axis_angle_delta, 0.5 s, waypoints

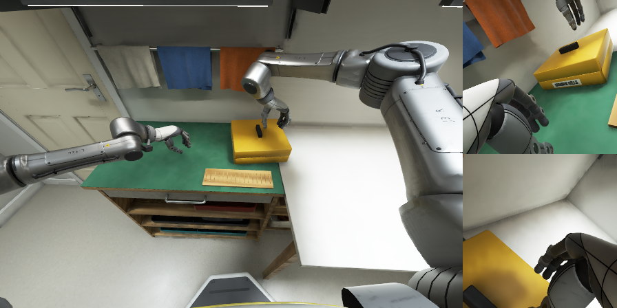R 696 -222 170, 2 0 -100, 15 -99 0, 51, tips 13 18 134, 25 85 135, 6 85 135, -11 85 131. L 652 176 91, 12 -27 -96, -69 67 -28, 24, tips 15 -31 135, 25 -70 136, 6 -71 135, -11 -71 132. Base. Head -4 45. Camera 137 -4 565, 70 -5 -72, -6 -100 0

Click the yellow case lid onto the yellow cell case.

right position: -7.0 -7.0 1.1; rotation: 0.01 0.08 1.00 11.8; gripper: 5.7; thumb: 0.0 -0.4 0.0; index: 0.0 0.3 0.0; middle: 0.0 0.3 0.0; ring: 0.0 0.3 0.0
left position: 0.0 0.0 0.0; rotation: 0.97 0.01 0.25 0.1; gripper: 2.4; thumb: 0.0 0.0 0.0; index: 0.0 0.0 0.0; middle: 0.0 0.0 0.1
base: 0.0 0.0 0.0
